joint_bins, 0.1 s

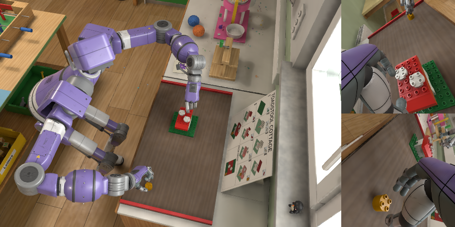R joints 84 94 -63 114 124 -43 -98, 451 -327 58, 48 0 -88, 1 100 0, 44, tips 15 17 124, 24 76 125, 6 76 125, -10 40 66. L joints 120 43 -81 93 109 -64 -38, 544 75 117, 0 -2 -100, -13 99 -2, 28, tips 16 -17 108, 16 -78 110, 7 -43 73, -10 -40 65. Torso joints 292. Base. Camera 664 -801 1290, -13 56 -81, 97 24 0

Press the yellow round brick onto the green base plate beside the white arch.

128 128 128 128 128 128 128 118 128 128 128 128 128 128 128 128 128 128 128 128 130 141 127 136 124 130 138 128 129 132 131 128 125 130 128 128 128 128 128 129 129 128 128 128
